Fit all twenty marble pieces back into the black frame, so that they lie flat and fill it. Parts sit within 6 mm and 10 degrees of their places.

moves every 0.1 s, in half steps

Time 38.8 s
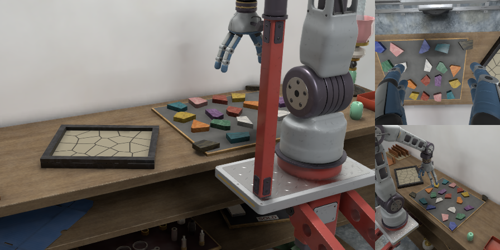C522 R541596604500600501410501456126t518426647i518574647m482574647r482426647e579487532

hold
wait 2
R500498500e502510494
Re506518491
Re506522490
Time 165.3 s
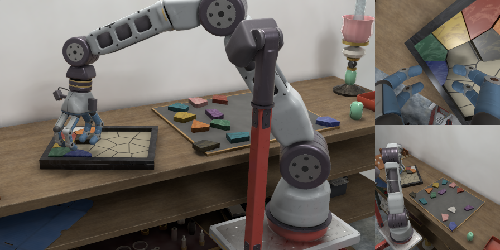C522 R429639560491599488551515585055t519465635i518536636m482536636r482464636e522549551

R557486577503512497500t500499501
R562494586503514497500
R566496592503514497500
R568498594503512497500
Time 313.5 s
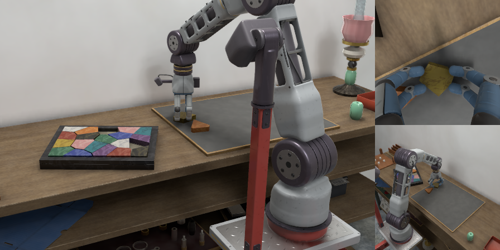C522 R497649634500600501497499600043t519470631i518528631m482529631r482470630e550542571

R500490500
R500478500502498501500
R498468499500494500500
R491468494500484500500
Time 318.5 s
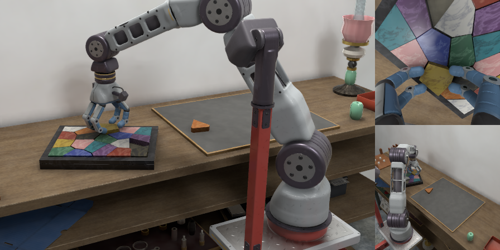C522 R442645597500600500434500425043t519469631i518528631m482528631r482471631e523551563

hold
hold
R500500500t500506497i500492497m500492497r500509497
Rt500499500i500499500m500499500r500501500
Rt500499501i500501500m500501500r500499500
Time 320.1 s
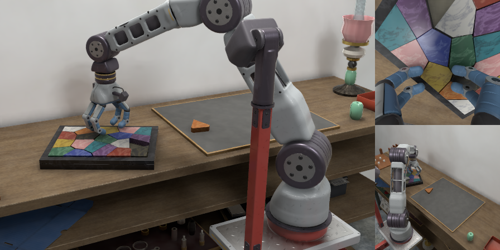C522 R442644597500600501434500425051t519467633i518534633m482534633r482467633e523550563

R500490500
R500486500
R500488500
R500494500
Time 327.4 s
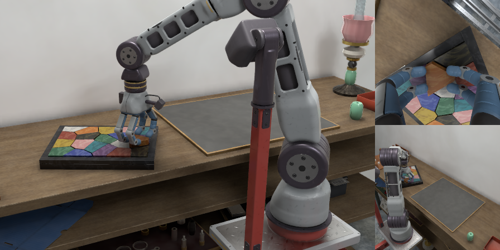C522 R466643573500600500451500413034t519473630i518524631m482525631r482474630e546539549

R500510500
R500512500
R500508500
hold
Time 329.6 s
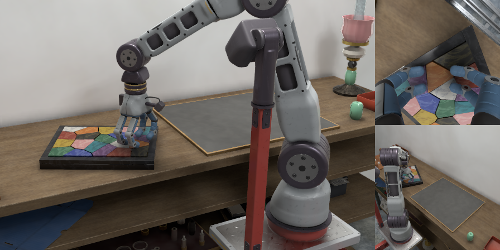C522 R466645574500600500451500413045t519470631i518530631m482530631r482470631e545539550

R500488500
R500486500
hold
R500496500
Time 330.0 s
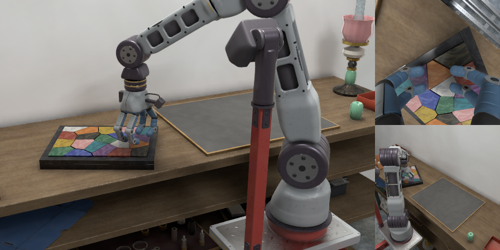C522 R466642574500600500451500413045t519470631i518530631m482530631r482470631e546539549

hold
hold
R500488500
R500474500
R498456499
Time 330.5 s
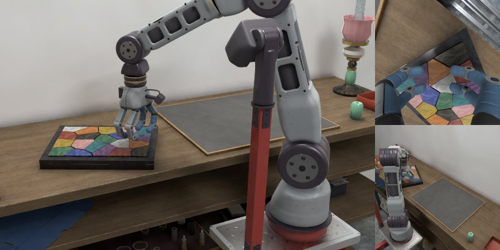C522 R466639574500600500451500413045t519470631i518530631m482530631r482470631e547538549

R498440499
R501422498
R501412498
R500418500
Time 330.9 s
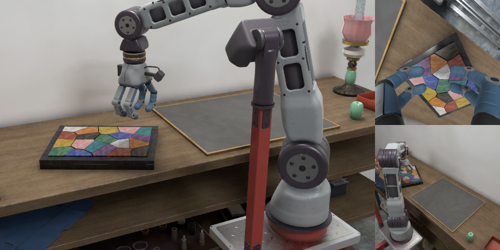C522 R466624573500600501451500413045t519470631i518530631m482530631r482470631e552537547

R500434500
R500454500
R498472499
R498486499
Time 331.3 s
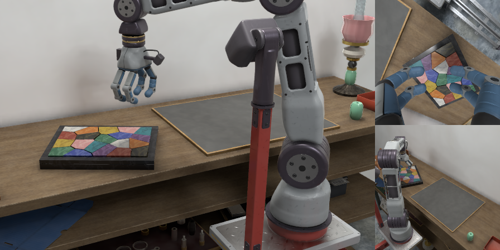C522 R466613573500600501451501413045t519470631i518530631m482530631r482470631e554537547

R500496500
hold
hold
hold
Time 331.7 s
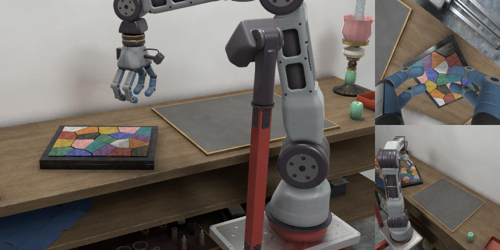C522 R466612573500600500451501413045t519470631i518530631m482530631r482470631e554537547

hold
hold
hold
hold
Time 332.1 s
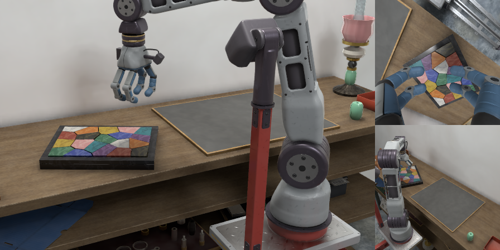C522 R466612573500600500451501413045t519470631i518530631m482530631r482470631e554537547

done
